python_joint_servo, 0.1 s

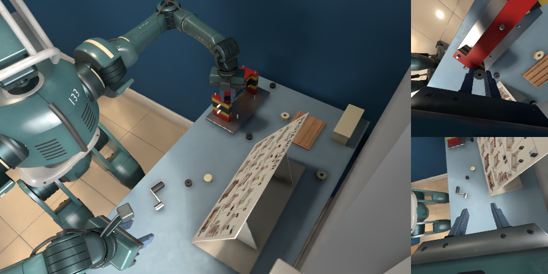R joints 102 44 -86 96 -56 75 -39, 458 -90 278, -7 57 -82, 100 5 -5, 50. L joints 99 96 -97 115 -90 93 132, 326 466 142, 0 1 -100, 91 41 0, 23. Torso joints 325. Base. Camera 764 -178 950, -40 45 -80, 81 59 -7
right.servo_j([1.778, 0.776, -1.508, 1.683, -0.979, 1.317, -0.687])
right.gripper.move(0.050)
left.servo_j([1.732, 1.683, -1.688, 1.999, -1.575, 1.624, 2.312])
left.gripper.move(0.023)
torso.move(0.325)
base.move(0.000, 0.000, 0.000)

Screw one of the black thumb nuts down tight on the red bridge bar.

left.servo_j([1.697, 1.683, -1.656, 1.995, -1.566, 1.618, 1.792])
left.gripper.move(0.013)
